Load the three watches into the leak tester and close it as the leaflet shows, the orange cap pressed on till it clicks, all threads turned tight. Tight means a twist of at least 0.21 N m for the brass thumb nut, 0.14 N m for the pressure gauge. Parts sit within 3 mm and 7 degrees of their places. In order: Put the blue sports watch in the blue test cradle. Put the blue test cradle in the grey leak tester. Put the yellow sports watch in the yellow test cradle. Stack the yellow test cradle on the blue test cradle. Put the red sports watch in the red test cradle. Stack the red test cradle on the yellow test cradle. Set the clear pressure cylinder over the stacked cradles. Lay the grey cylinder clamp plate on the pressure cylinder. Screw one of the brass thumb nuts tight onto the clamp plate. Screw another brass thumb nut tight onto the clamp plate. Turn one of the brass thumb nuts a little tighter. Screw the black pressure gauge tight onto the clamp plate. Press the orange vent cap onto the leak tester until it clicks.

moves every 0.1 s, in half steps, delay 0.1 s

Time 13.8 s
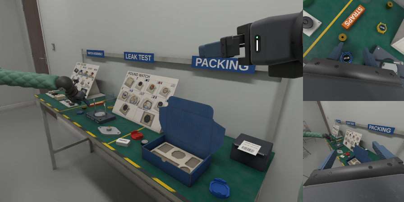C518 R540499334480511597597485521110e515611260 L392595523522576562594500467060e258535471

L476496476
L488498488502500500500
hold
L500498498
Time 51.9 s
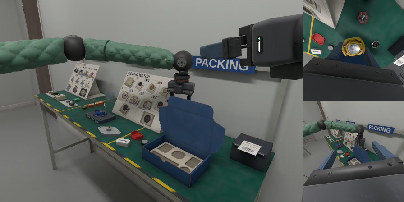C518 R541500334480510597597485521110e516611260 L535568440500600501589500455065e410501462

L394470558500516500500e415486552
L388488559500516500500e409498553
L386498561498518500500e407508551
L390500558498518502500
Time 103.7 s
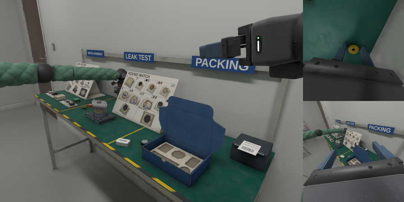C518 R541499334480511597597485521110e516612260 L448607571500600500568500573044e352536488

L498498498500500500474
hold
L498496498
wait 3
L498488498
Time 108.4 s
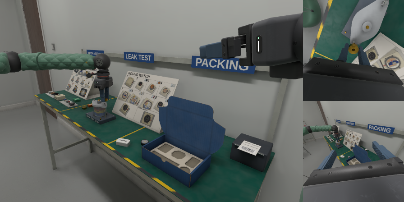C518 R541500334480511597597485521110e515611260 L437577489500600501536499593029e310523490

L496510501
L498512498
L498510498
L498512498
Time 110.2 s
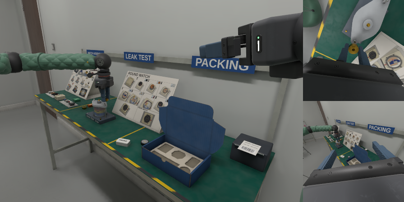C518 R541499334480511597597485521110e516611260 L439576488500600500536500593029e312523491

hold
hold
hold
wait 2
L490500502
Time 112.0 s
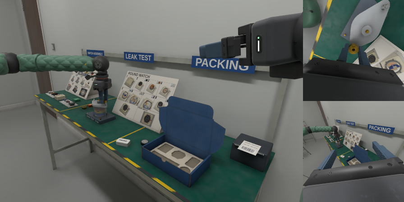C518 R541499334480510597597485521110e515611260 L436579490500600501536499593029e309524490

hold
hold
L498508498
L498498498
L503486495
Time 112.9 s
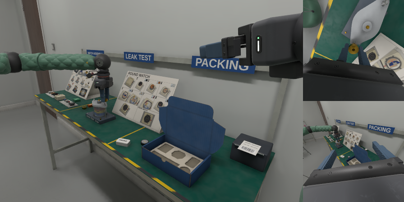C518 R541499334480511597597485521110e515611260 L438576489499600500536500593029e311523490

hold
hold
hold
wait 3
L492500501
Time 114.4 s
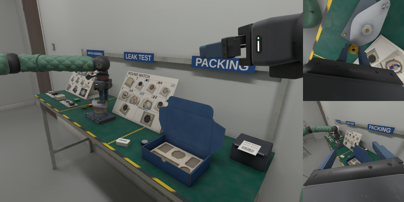C518 R541499334480511597597485521110e515611260 L436580490499600500536500593029e310524490

L498510498
L498506498
hold
hold
L498500500500524500500
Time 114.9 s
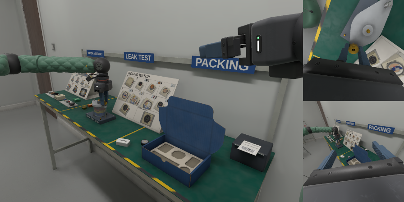C518 R541499334480511597597485521110e515611260 L436582490499600500536500593029e310525490

L498500500500550500500e512496502
Re501502504 L498500500500580500500
L498500500500602500500
L498500500500614500500
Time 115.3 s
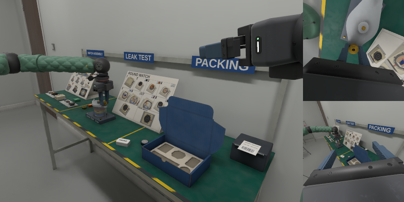C518 R541500334480511597597485521110e516612260 L436582490499600500563500578029e310524490

L498500500500616500500
L498500500500618500500
L500500500500616500500
L500500500500616500500
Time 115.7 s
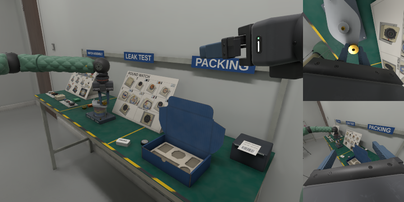C518 R541499334480511597597485521110e516611260 L436582490500600501600500509029e310524490

L500500500500618500500e506502501
L500500500500618498500
L500500500500616498500
Re501502504 L500500500500618500500e510500500
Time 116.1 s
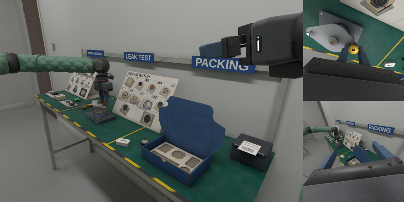C518 R541499334480511597597485521110e515611260 L436582490501600500575500433029e309524490

L500500500500618498500
L500500500500618498500
L500500500500618500500
L500500500500618500500e512498502
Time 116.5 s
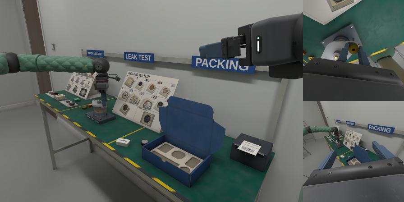C518 R541499334480511597597485521110e515611260 L436582490501600500502500400029e309524490

L500500500500618498500
L500500498500618498500
L500500498500618500500
L500500498500618500500e514500502
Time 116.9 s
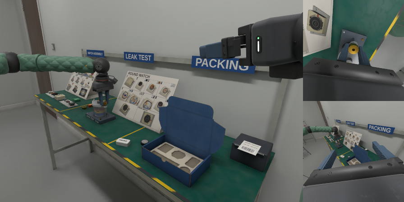C518 R541499334480511597597485521110e516611260 L436582490500600499429500430029e309523490

L500498498498616500500
L500498498498616500500
L500498498500618500500
L500498498500618500500e514502502
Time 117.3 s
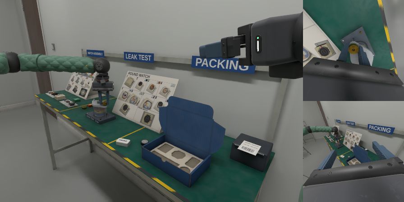C518 R541499334480511597597485521110e515611260 L436582490500600499400500505029e310523490

L498498498500618500500
L498498498500614500500
L498498498500614500500e514496502
L498498498500614500500
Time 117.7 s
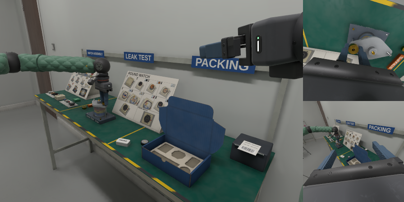C518 R541499334480511597597485521110e515611260 L436582490499600500436500577029e310523490

L498498498500586500500
L498498498500540500500
L498498498500510500500
hold
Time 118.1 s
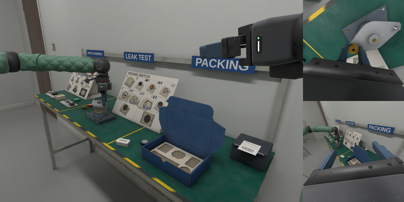C518 R541499334480511597597485521110e515611260 L436582490499600500488500599029e310522490

L498498498500500500510
L498498498500484500506
L498498498500460500500
L500498500500428500500
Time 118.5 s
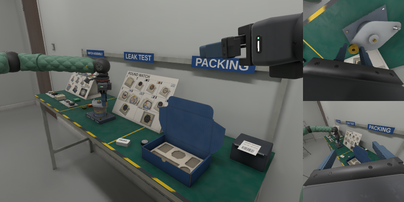C518 R541499334480511597597485521110e515611260 L436582490499600500485500599039e310522490

L500498500500402500500e514502502
L498498498500388500500
L498496498500384500500
L498496498500384500500
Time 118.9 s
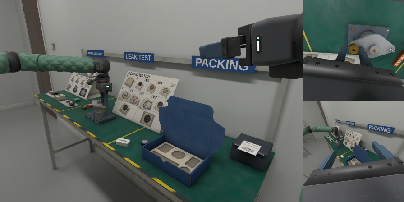C518 R541499334480511597597485521110e515611260 L436582490499600500430500571035e310522490

L498498500500386500500e508504501
Re500502502 L498498500500384500500
L498496500500384500500e506502501
L498498498500386500500
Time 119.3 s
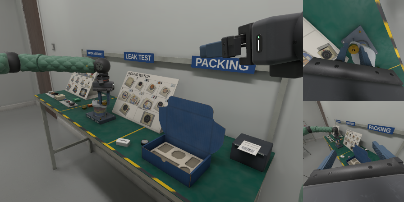C518 R541499334480511597597485521110e515611260 L436582490500600499400500497035e310523490

L500492500502382500500
L498500498500384500500e506504501
L498498500500386498500
L498496500500382500500
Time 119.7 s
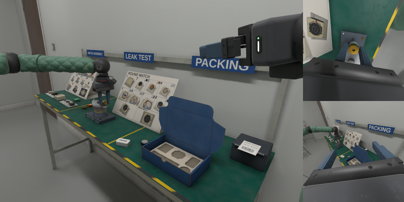C518 R541499334480511597597485521110e515611260 L436582490500600499434499425035e310523490

L498496498500382500500e512500502
Re501502504 L500496498500384500500
L498496500502384500500e508506501
L498494500502384500500
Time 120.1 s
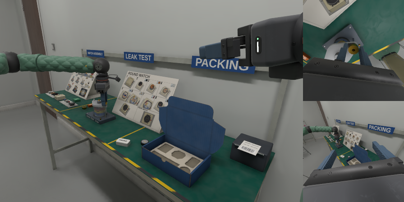C518 R541500334480511597597485521110e516612260 L436582490501600499511499401035e309523490

L496504499500384500500e508514501
Re505502503 L498498500500386500500
L498496498500386500500e512502502
L498500498500384500500
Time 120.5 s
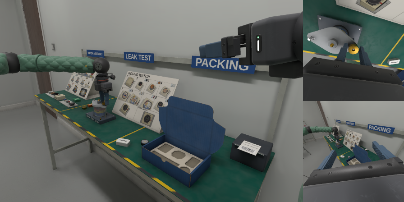C518 R541499334480511597597485521110e515611260 L436581490501600501580500440035e309524490

L500492500500384500500
L498498498500386500500e514504502
L498498498500386500500
L498498498500386500500
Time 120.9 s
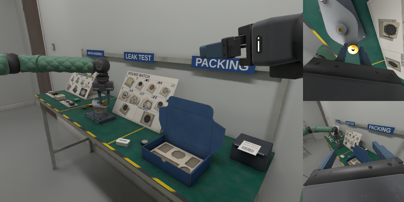C518 R541499334480511597597485521110e515611260 L436582490500600501598500519035e310524490

L498496498500384500500e514502502
L498498498500386500500
L498496498500402500500
L498496498500448500500
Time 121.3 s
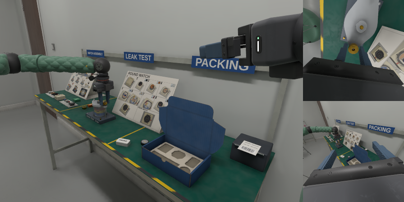C518 R541499334480511597597485521110e516611260 L436582490499600501554500584035e310524490

hold
hold
L498498500500524500482
L498498500500550500500
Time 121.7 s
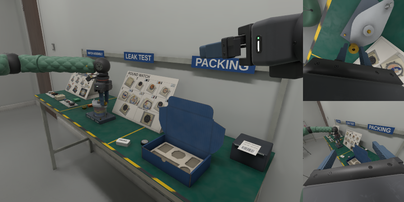C518 R541499334480511597597485521110e516611260 L436582490499600501533500594035e310524490

L498498500500580500500e506502501
L498498498500602500500
L498498500500612500500e506500501
L498498500500616500500
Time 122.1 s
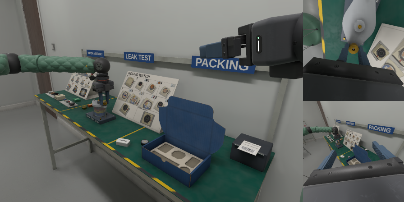C518 R541499334480511597597485521110e515611260 L436582490499600501575500566029e310524490

L498498500500616500500
L498498500500618500500e506502501
L498498500500616500500
L498498500500616500500e506500501
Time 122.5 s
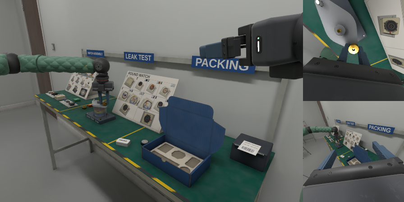C518 R541499334480511597597485521110e515611260 L436582490500600501599500490029e309524490

L498498500500616500500
L500498500500614500500
L500498500500616500500e512498502
L500498500500618500500
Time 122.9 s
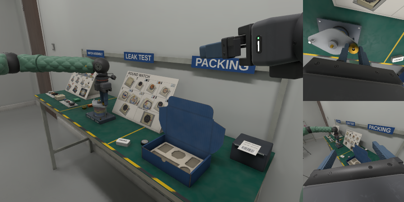C518 R541499334480511597597485521110e515611260 L436582490501600501561500420029e309524490

L500498500500616500500
L500498500500616500500
L500498500500614498500e508500501
Re492500503 L500498500500616500500
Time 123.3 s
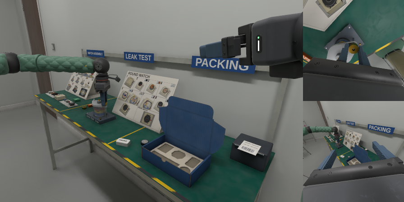C518 R541499334480511597597485521110e516611260 L436582490501600500482500402029e309524490

L500498498500618500500e512496502
L500498498500618500500
L500498498500616500500
L500498498498618500500
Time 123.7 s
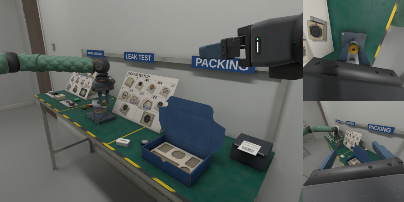C518 R541499334480511597597485521110e516612260 L436582490500600499416500446029e309523490

L500498498498616500500e512498502
L500498498500614500500
L500498498500614500500
L498498498500616500500
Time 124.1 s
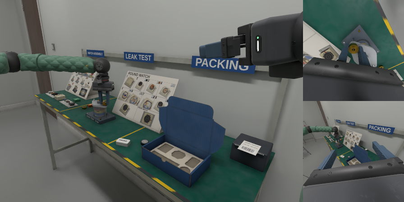C518 R541499334480511597597485521110e516611260 L436582490499600499403500525029e310522490

L498498498500618500500e514500502
L498498498500614500500
L498498498500616500500
L498498498500584500500
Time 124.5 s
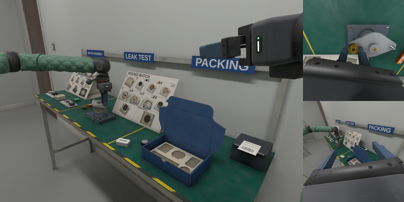C518 R541499334480511597597485521110e516611260 L436582490499600500452500588029e310522490

L498498498500538500500
hold
hold
L498498498500476500510
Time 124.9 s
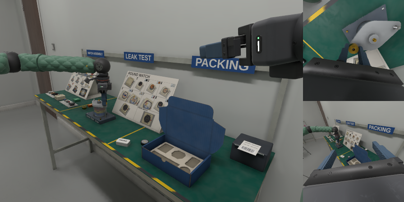C518 R541499334480511597597485521110e516611260 L436582490499600500489500599029e310523490

L498498498500450500507
L498498498500418500500e514498502
L498498498500398500500
L500496500500386500500
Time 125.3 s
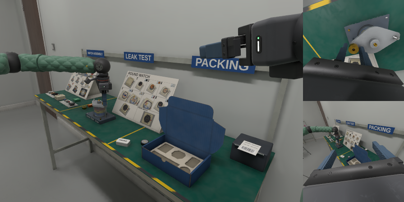C518 R541499334480511597597485521110e516611260 L436582490499600500458500591036e310523490

L500496500500386500500
L498498500500384500500e506502501
L498498498500386500500
L498498498500382500500
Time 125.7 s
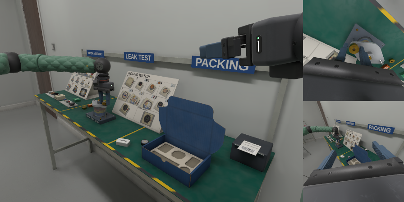C518 R541499334480511597597485521110e516611260 L436582490499600499405499532036e310523490

L498498498500384500500
L498498500500384500500e506502501
L498496500502386500500
L498496500502382500500
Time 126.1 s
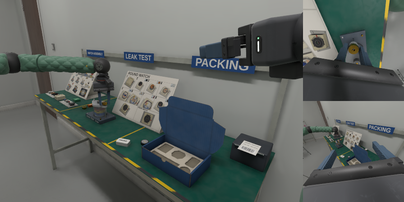C518 R541499334480511597597485521110e516611260 L436582490500600498412499453036e310523490

L498498498500384500500
L498498498500386500500e506506501
L498498500500382500500
L498496500500382500500
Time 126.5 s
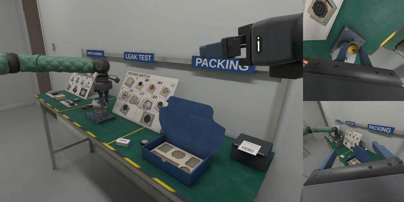C518 R541499334480511597597485521110e516611260 L436582490501600499475499403036e309524490

L498498498500382500500e508504501
Re501502504 L498496498502386500500
L498498498502384500500e512498502
L498502498500384500500
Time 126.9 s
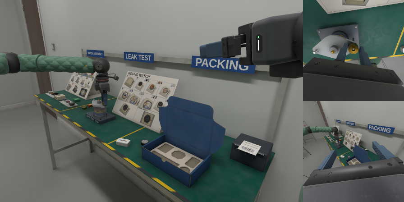C518 R541499334480511597597485521110e515611260 L436581490501600500555500416036e309524490

L500492502500384500500
L498498498500384500500
L498498498500382500500e514502502
L498496498500386500500
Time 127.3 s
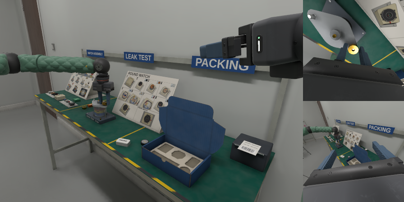C518 R541499334480511597597485521110e516611260 L436582490500600501599500484036e309524490

L498496500500384500500
L498498498500382500500
L498498498500384500500e514502502
L498498498500386500500
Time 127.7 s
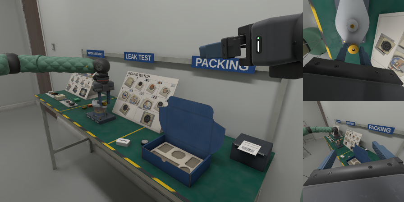C518 R541499334480511597597485521110e516611260 L436582490500600501579500561036e310525490

L498496498500416500500
L498496498500460500500
hold
hold
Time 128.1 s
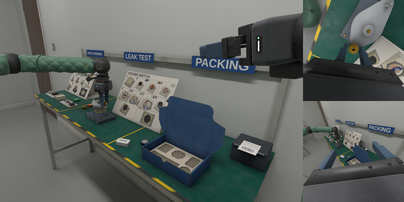C518 R541499334480511597597485521110e516611260 L436582490499600500533500594036e310524490

L498498500500524500481
L498498500500550500500
L498498500500580500500
L498496500500602500500
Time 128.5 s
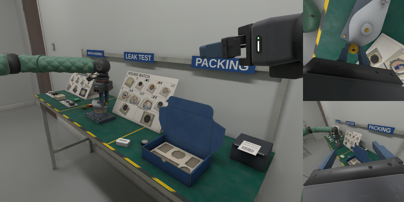C518 R541499334480511597597485521110e516612260 L436582490499600500548500588028e310525490

L498496500500612500500e506500501
L498496500500616500500
L498498500500614500500
L498498500500614500500e506500501
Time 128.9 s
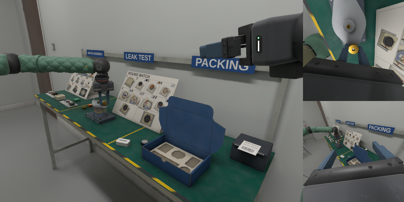C518 R541499334480511597597485521110e516611260 L436582490500600501595500530028e310524490

L498498500500618500500
L498498500500616500500
L498498500500616498500e506502501
L498498500500616498500
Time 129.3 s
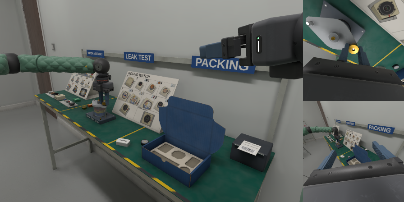C518 R541499334480511597597485521110e515611260 L436582490500600501587500451028e309524490

L500498500500616500500
L500498500500618500500e512498502
L500498500500616498500
L500498500500616498500
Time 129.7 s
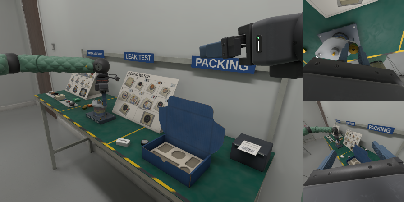C518 R541499334480511597597485521110e516612260 L436582490501600500523500403028e309524490

L498498500500618500500
L500498500500618500500e514500502
L500498500500614500500
L500498500500616500500
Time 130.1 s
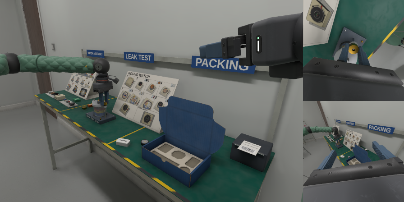C518 R541499334480511597597485521110e517612260 L436582490501600499444500417028e309524490

L500498500500616500500
L500498500500618500500e512498502
L500498500500616500500
L500498498500616500500
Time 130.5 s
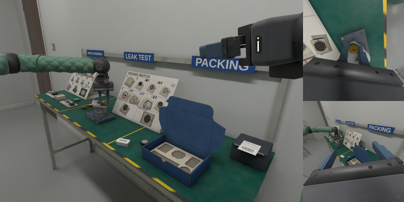C518 R541499334480511597597485521110e516612260 L436582490500600499401500485027e310523490

L500498498500618500500
L500498498500616500500e514500502
L500498498500616500500
L498498498500616500500
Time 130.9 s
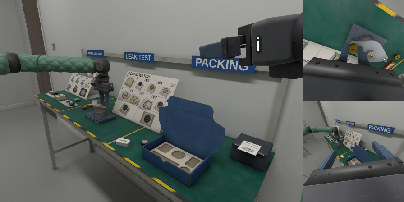C518 R541499334480511597597485521110e516612260 L436582490499600500421500562027e310523490

L498498498500614500500
L498498498500584500500e512498502
L498498498500540500500
hold
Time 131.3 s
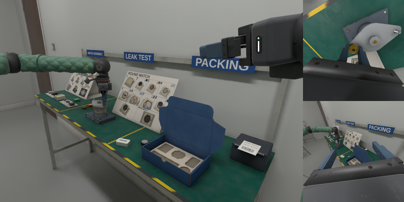C518 R541499334480511597597485521110e516612260 L436582490499600500484500599027e310523490

hold
L498496498500478500510
L498496498500450500508
L498496498500420500500
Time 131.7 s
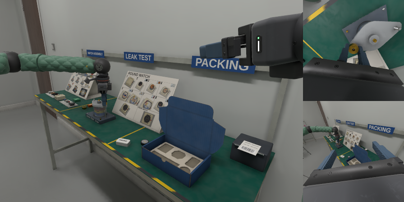C518 R541499334480511597597485521110e517612260 L436582490499600500483500599027e310522490

L498498500500396500500e514504502
L500498500500388500500
L500496500500382500500
L498498498500384498500e506502501
